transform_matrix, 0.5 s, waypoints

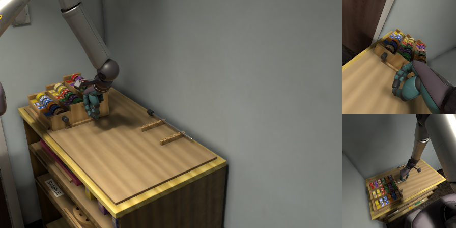R 468 19 86, 0 0 -100, 0 100 0, 20, tips 14 25 124, 24 61 126, 6 61 125, -10 43 56, -21 39 54. Base. Camera -114 -1224 784, 54 70 -46, 79 -61 0
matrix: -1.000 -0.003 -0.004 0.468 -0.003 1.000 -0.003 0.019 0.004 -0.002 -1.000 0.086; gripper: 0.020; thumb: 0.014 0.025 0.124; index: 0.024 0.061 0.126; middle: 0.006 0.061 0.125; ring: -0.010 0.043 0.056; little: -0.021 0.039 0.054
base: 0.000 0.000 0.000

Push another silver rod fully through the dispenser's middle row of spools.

matrix: -1.000 -0.003 0.001 0.468 -0.003 1.000 0.004 0.074 -0.001 0.004 -1.000 0.086; gripper: 0.005; thumb: 0.017 0.042 0.120; index: 0.023 0.053 0.123; middle: 0.006 0.057 0.123; ring: -0.010 0.044 0.056; little: -0.020 0.039 0.054
